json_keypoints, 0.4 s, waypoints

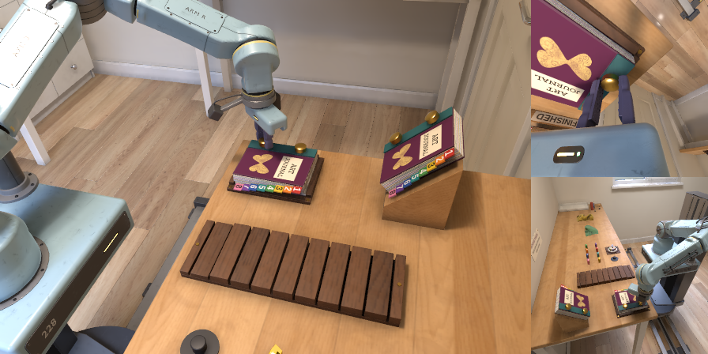R 394 434 58, 0 1 -100, -73 68 0, 23. Base. Camera 653 -278 611, -26 70 -66, 95 29 -6
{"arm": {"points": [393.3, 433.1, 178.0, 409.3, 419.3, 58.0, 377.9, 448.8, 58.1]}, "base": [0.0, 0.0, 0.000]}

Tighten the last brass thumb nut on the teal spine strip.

{"arm": {"points": [394.4, 432.7, 175.4, 415.2, 413.8, 55.2, 373.0, 453.7, 55.7]}}
